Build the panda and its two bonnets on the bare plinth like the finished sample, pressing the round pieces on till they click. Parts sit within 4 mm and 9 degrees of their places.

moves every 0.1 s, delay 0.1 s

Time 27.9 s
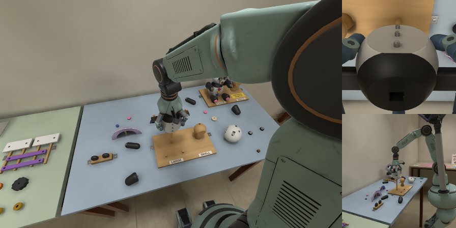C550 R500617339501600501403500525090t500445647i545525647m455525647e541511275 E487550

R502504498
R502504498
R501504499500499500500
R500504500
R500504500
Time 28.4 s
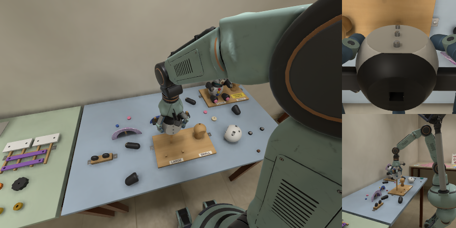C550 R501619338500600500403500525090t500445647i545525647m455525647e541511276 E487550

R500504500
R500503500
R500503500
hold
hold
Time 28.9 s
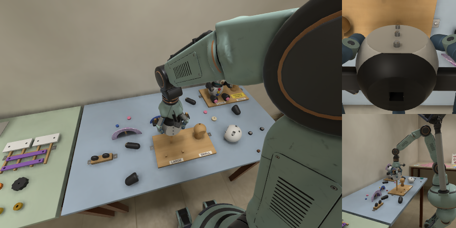C550 R501622338500600500403500525090t500445647i545525647m455525647e541512277 E487550

hold
R500505499
R500511500
R500516500
R500519500
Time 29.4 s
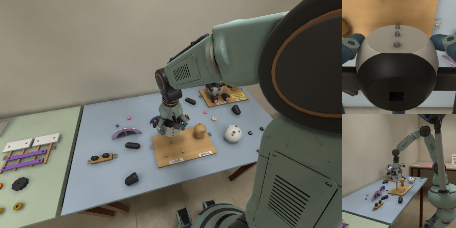C550 R501625338500600500403500525090t500445647i545525647m455525647e540512278 E487550

R500522500
R500523500
R500524500
R500525500
R500525499
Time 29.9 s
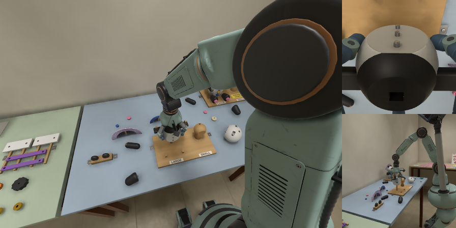C550 R501637338500600500403500525090t500445647i545525647m455525647e536516284 E487550

R500523499
R500521500
R500520500i474485495m527483494
R500517500
R500514499t500514499i480488497m521487496
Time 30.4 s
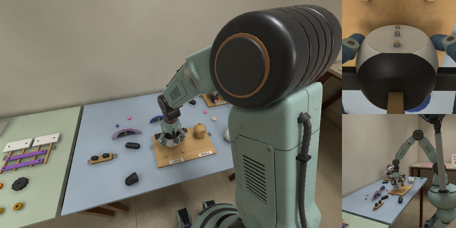C550 R501650338500600500403500525090t500445647i545525647m455525647e532521292 E487550

R500508499t500505500i493496500m507496500
Rt500499500i501501500m499501500
Rt500497500i503502500m497502500
Rt500496500i504503500m496503500
Rt500492500i509506500m491506500
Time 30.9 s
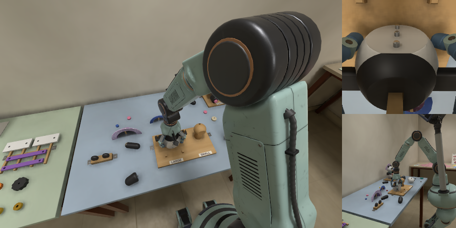C550 R501654338500600500403500525095t500442647i547526647m452526647e531522294 E487550

Rt500495500i507505500m493505500
Rt500498500m496503500
Rt500501500
hold
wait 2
R500485500
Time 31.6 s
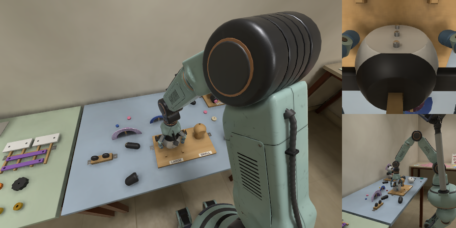C550 R501654338500600500403500525110t500437647i555531647m445531647e531522294 E487550

R500468500
R501456500
R501450500
R500449500
R500455500499500500500
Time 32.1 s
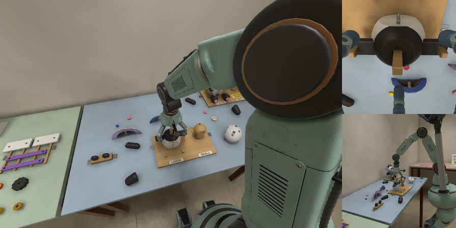C550 R501633338500600501403499525110t500437647i555531647m445531647e537515284 E487550

R500471501
R500488500
hold
R500500500
hold
hold
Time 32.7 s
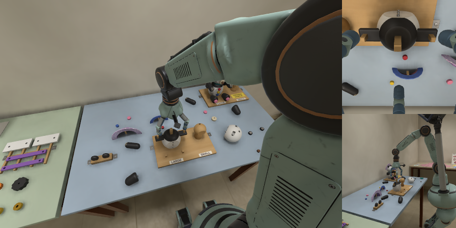C550 R501622338500600500403500525110t500437647i555531647m445531647e541512277 E487550

R500500500 B500501500
B500504500
B500508500
B499512500
B499517501
B499521501
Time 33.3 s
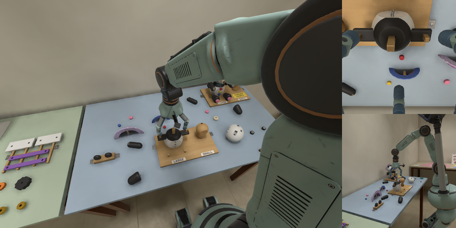C550 R501622338500600500403500525110t500437647i555531647m445531647e541512277 E487550

B500524500
B500526500
B499529501
B499532501
B499534501
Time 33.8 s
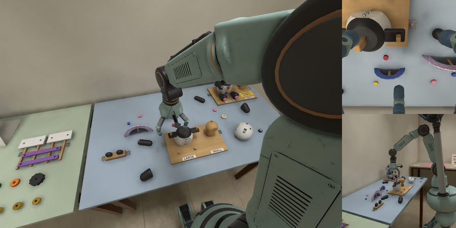C550 R501622338499600500403500525110t500437647i555531647m445531647e542512278 E487550

B499536501
B499537501
B499537501
B499538501
B499538501
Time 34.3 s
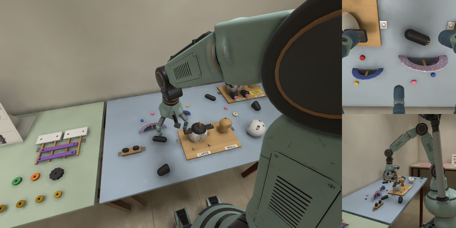C550 R501622338500600500403500525110t500437647i555531647m445531647e543512278 E487550

B499537501
B499535501
B499533501
B499531500
B499529500
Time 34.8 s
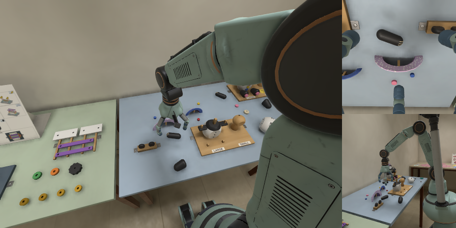C550 R501622338500600500403500525110t500437647i555531647m445531647e542512278 E487550

B499526501
B499523501
B499520501
B500516500
B500512500
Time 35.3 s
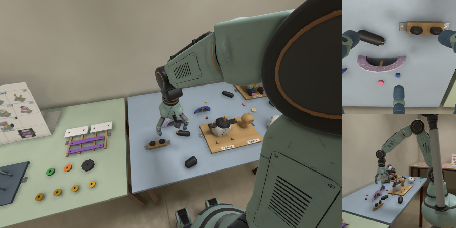C550 R501622338500600500403500525110t500437647i555531647m445531647e542512278 E487550

B500507500
B500503500
hold
hold
hold
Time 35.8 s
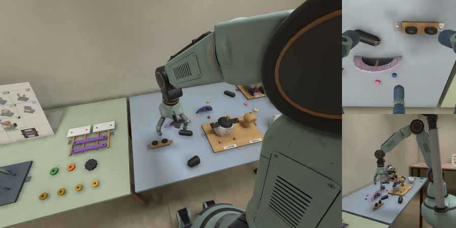C550 R501622338500600500403500525110t500437647i555531647m445531647e540512277 E487550

E499500
E486501
E462504
E439506
E433507
E449505
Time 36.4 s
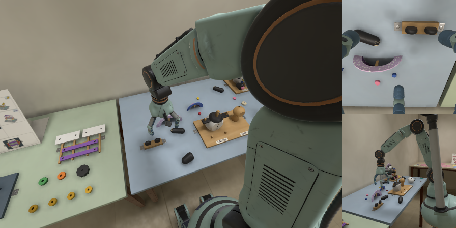C551 R488622337500600500401500512110t500437647i555531647m445531647e534512282 E479551

hold
hold
hold
hold
hold
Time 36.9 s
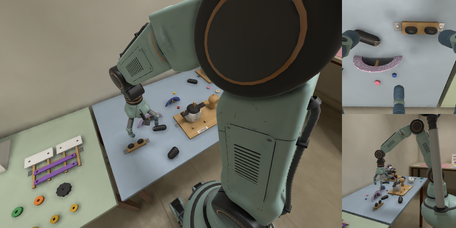C552 R470622332500600500400500494110t500437647i555531647m445531647e525511286 E469552

hold
R491508512504496494500
R482516524508491488500t500506500i495497500m505497500
R474521532511488482500t500512500i490494500m510494500
R472523535513486478500t500511500i490494500m510494500
R472524535513485476500t500507500i490494500m510494500
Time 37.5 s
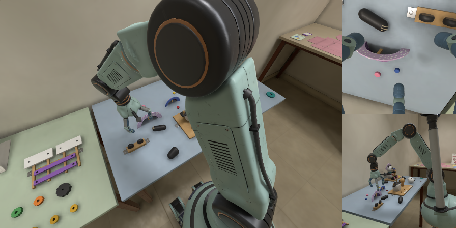C552 R462629343519597514404522482094t500445647i548528647m452528647e513518293 E469552

R473524534512485474500t500504500i490494500m510494500
R474525534511486473500t500503500i490494500m510494500
R475528532510486473500t500505500i489494500m511494500
R479534527508487474500t500511500i489494500m511494500
R484539522507490475500t500512500i489494500m511494500
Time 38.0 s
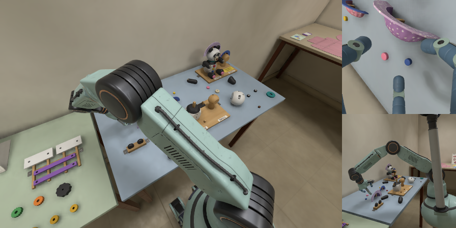C552 R448642362554573541434568468066t500453647i534519647m467519647e483547303 E469552

R490538513506492479500t500512500i489494500m511494500
R496532504504494484500t500512500i495497500m505497500
R500519500502497491500t500512500i495497500m505497500
Rt500504499i494497498m506496498
Rt500510496i483490493m517490493
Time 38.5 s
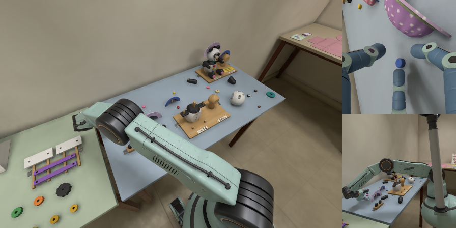C552 R445657367568552553460586468036t500473647i522513647m478512647e469577304 E469552

Rt500504499i496498498m504498498
R500500502t500510497i492495496m508496496
R501501510t500498502i508505503m492505503
R502503518t500497502
R503507522501499500500m492504504
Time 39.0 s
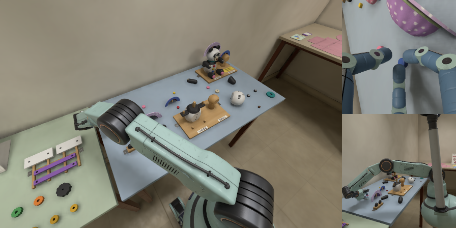C552 R445657370568552553459586468020t500479645i515509644m485509644e469578305 E469552

R503510521
R501512512i501501501
R500512504t500505500i496498501m505497500
R500508500t500503500i499499500m502499499
R500504500t500502499i498498499m504498498
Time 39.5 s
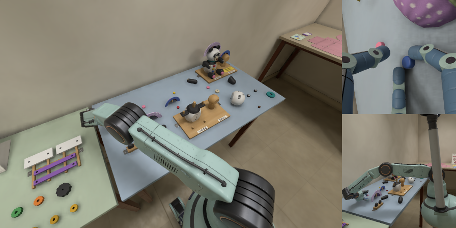C552 R445663377567551554460586469026t500479646i518510647m482510647e469586309 E469552

Rt500502499i497499499m504499499
hold
Ri498501500m502500500
hold
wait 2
R501497500
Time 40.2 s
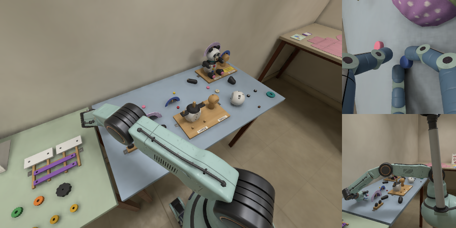C552 R445663377567551554460586468020t500482645i517508646m485507646e469586309 E469552

R501494500
R500492500
R500493500
R500496500
hold
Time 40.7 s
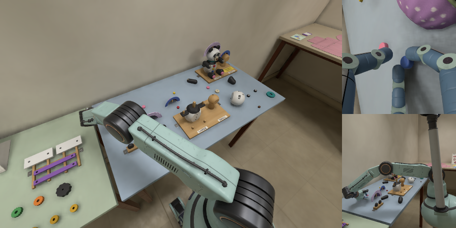C552 R445660377567551554460586468020t500482645i517509646m485508646e470584309 E469552

hold
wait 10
R500497500
R500484500
R500469500
R500458500
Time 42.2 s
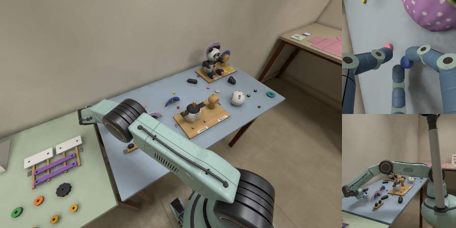C552 R446655377567551554460586468020t500482645i517509646m485508646e470581308 E469552

R500455499
R500461499
R500470500
R500482501
hold
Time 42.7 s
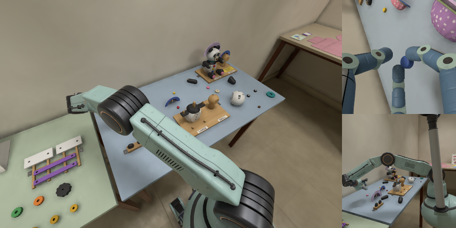C552 R445635376567551554459586468020t500482645i517509646m485508646e473567307 E469552

hold
hold
hold
B500499500
B500497500
R500500500 B499493500
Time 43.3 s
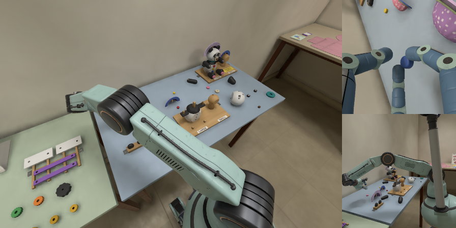C552 R446635377567551554460586469020t500482645i517509646m485508646e474567307 E469552

B499490500
B498487500
B498484500
B498480500
B497478499
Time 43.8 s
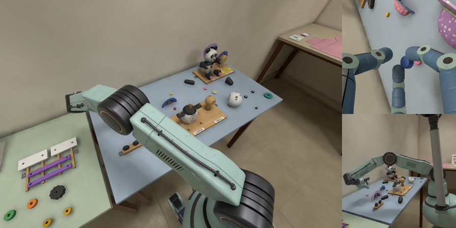C552 R446635377567551554460586469020t500482645i517509646m485508646e473567306 E469552

B497475499
B497473500
B497471500
B496469500
B496466499
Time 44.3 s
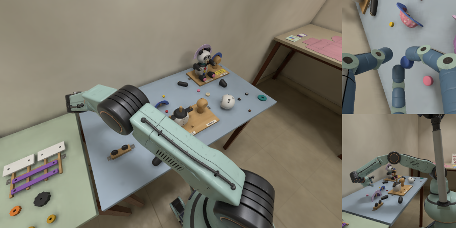C552 R446635376567551554460586469020t500482645i517509646m485508646e472567306 E469552

B496465499
B496464500
B495463500
B495462499
B495461499
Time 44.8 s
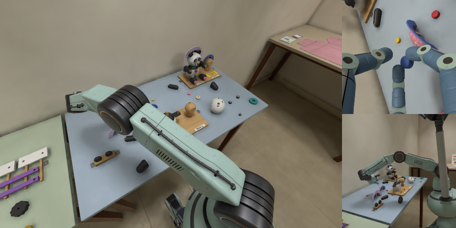C552 R446635376567551554460586469020t500482645i517509646m485508646e472567306 E469552

B496461500
B496462500
B496462499
B495462499
B495463500
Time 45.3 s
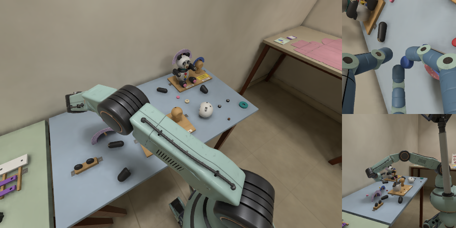C552 R446635377567551554460586469020t500482645i517509646m485508646e472567306 E469552

B496464500
B496466500
B496468499
B496470499
B497472500
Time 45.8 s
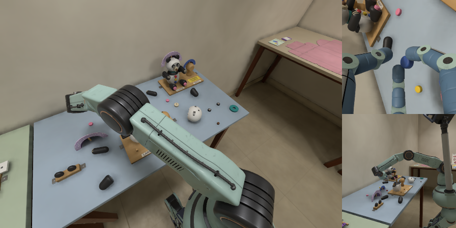C552 R445635376567551554460586468020t500482645i517509646m485508646e472567306 E469552

B497474500
B497477500
B498480500
B498483500
B498485499
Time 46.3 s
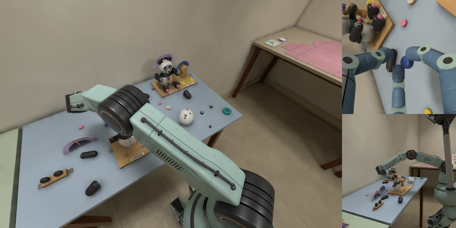C552 R445635376567551554460586468020t500482645i517509646m485508646e472567306 E469552

B499488499
B499492500
B499495500
hold
hold
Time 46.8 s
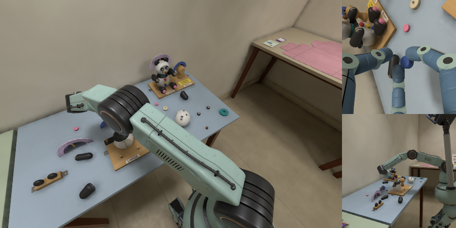C552 R446635376567551554460586468020t500482645i517509646m485508646e473567307 E469552

hold
hold
hold
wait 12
R501487489507501507500
R502474478514501514500
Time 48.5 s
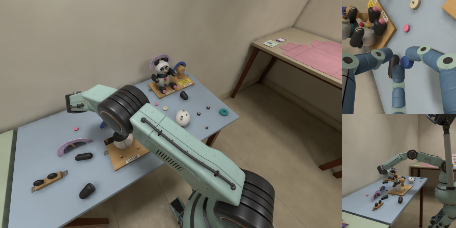C552 R446635376567551554460586468020t500482645i517509646m485508646e473567307 E469552

R504466470518502519500
R505467466519503523500
R504472464517503526500
R504479462515504528500
R505485460512505529500
